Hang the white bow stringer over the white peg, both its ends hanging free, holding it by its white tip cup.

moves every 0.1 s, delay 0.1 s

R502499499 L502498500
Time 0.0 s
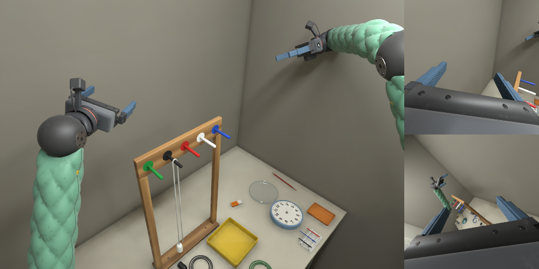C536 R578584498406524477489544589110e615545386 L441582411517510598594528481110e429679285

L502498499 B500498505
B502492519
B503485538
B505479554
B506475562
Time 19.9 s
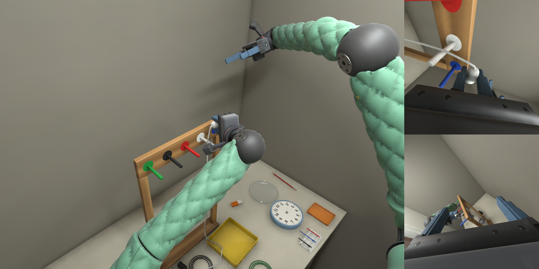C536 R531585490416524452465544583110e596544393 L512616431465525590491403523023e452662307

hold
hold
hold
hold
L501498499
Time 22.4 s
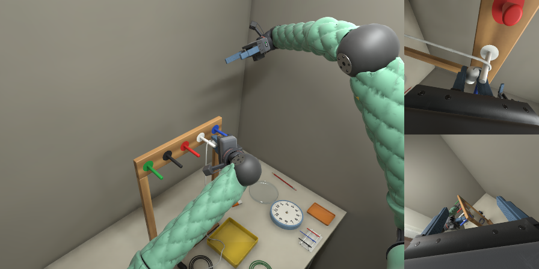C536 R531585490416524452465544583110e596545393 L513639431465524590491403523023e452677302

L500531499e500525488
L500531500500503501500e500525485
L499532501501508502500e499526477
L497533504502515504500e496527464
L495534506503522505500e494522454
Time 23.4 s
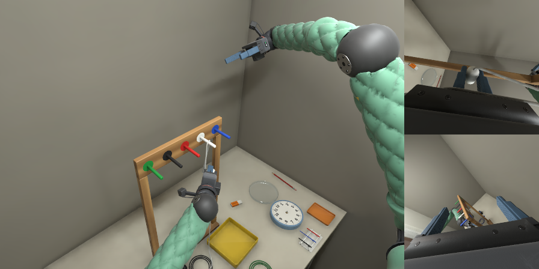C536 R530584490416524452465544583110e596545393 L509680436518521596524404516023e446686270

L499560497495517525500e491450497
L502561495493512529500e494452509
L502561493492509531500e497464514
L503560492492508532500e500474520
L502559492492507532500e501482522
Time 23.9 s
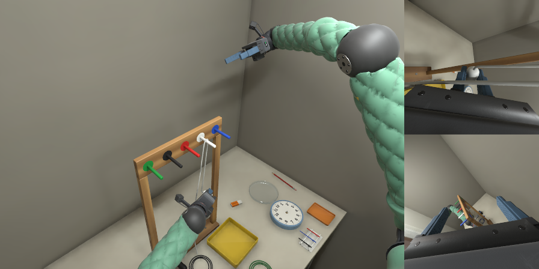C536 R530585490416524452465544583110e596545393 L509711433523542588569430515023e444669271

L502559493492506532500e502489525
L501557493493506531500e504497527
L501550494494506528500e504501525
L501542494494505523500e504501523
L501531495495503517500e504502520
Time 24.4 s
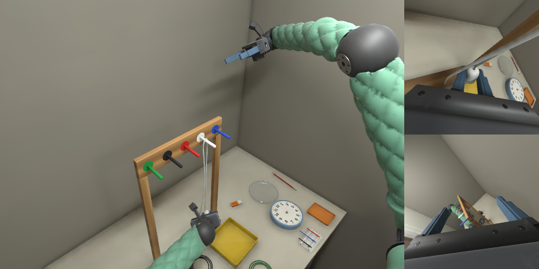C536 R530585490416524452465544583110e596545393 L509739430506560580596474512023e445668282

L501522496497502513500e503503515
L501510498
hold
L500499499500500500500
L501499499
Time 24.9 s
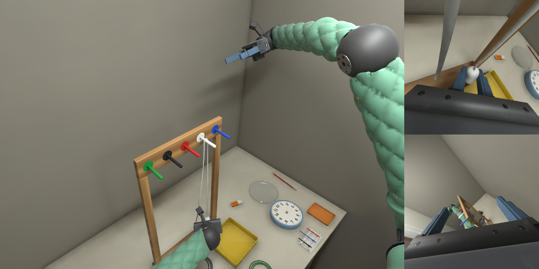C536 R530585490416524452465544583110e596545393 L509745429501562578598486510023e446668285

hold
hold
hold
hold
hold
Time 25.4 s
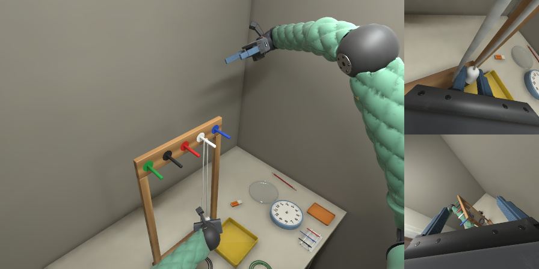C536 R530585490416524452465544583110e596545393 L509745429501562578598486510023e446669285

hold
hold
hold
hold
hold
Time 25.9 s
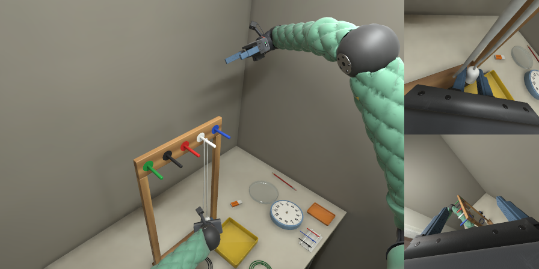C536 R530585490416524452465544583110e596545393 L509745429501562578598486510023e446669285

hold
hold
hold
hold
hold
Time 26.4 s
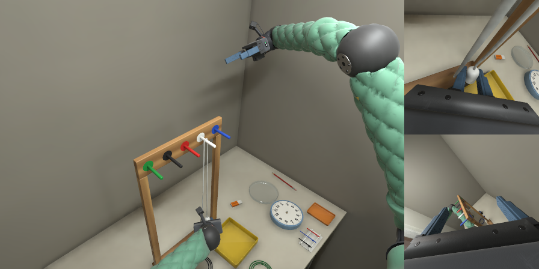C536 R530585490416524452465544583110e596545393 L509745429501562578598486510023e446669285

hold
hold
hold
hold
hold
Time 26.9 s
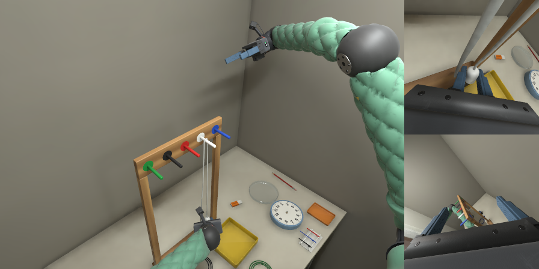C536 R530585490416524452465544583110e596545393 L509745429501562578598486510023e446669285

L501499499500500500526
hold
hold
hold
L501496497
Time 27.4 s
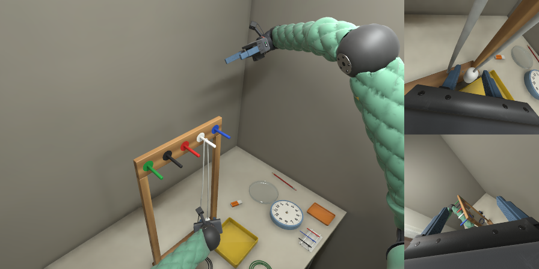C536 R530585490416524452465544583110e596545393 L509745429501562578598485510049e446669285

L500490490
L500483480
L501476470e495481477
L501472465
L500470465
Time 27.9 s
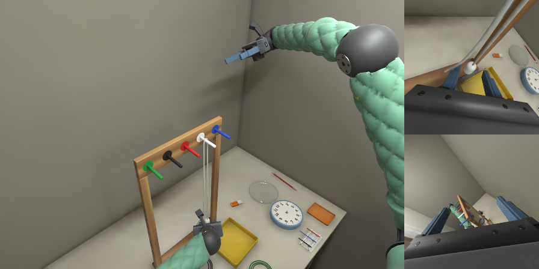C536 R530585490416524452465544583110e596545393 L509737418501562578598486510049e444662274

L500474469
L501481476e498484479
L501487484
L501493494
hold
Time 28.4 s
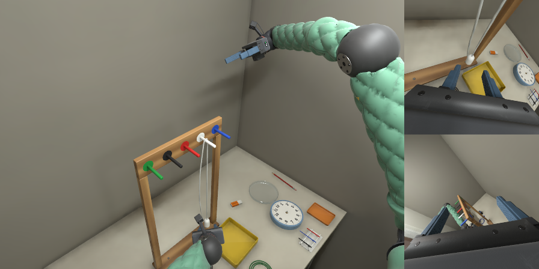C536 R530585490416524452465544583110e596545393 L508728407501562578598485510049e443656264

hold
hold
hold
hold
L502499500
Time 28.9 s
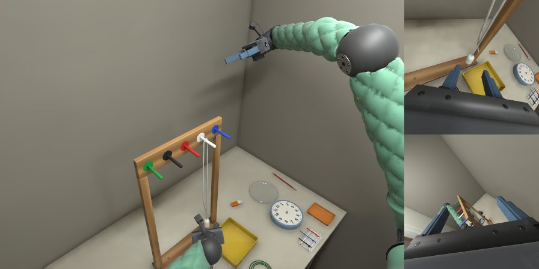C536 R530585490416524452465544583110e596545393 L508728407501562578598485510049e443656263

hold
hold
hold
hold
L502498500
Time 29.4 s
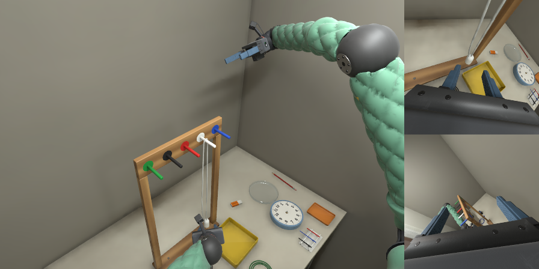C536 R530585490416524452465544583110e596545393 L508728408501562578598485510049e443656264

hold
hold
L501499500
hold
hold
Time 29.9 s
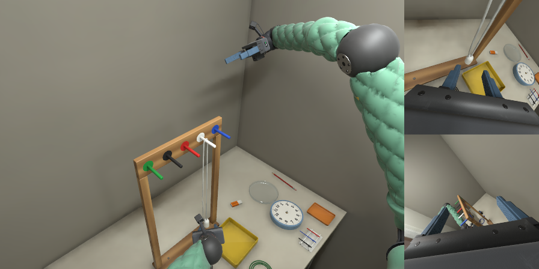C536 R530585490416524452465544583110e596545393 L508728408501562578598485510049e443656264

hold
hold
hold
hold
hold
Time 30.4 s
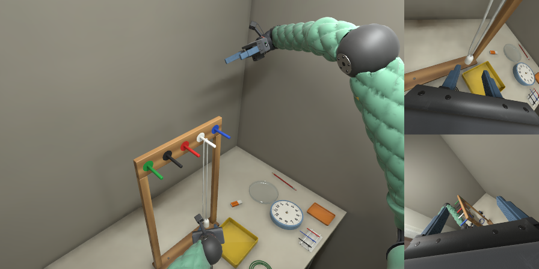C536 R530585490416524452465544583110e596545393 L508728408501562578598485510049e443656264

hold
hold
hold
hold
hold
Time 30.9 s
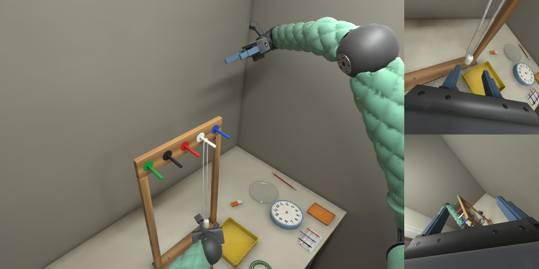C536 R530585490416524452465544583110e596545393 L508728408501562578598485510049e443656264

hold
hold
hold
hold
hold
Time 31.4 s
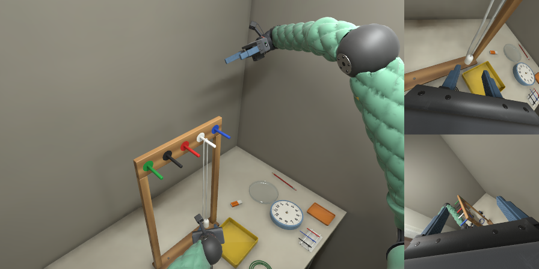C536 R530585490416524452465544583110e596545393 L508728408501562578598485510049e443656264

hold
hold
hold
hold
hold
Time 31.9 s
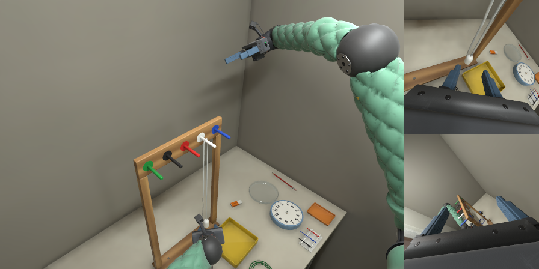C536 R530585490416524452465544583110e596545393 L508728408501562578598485510049e443656264

hold
hold
hold
hold
hold
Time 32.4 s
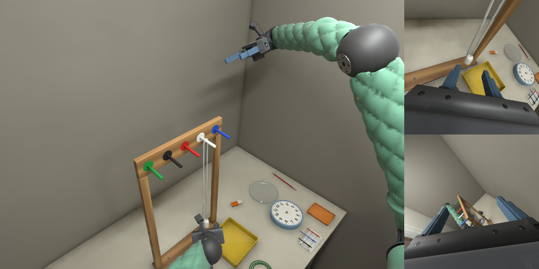C536 R530585490416524452465544583110e596545393 L508728408501562578598485510049e443656264

done
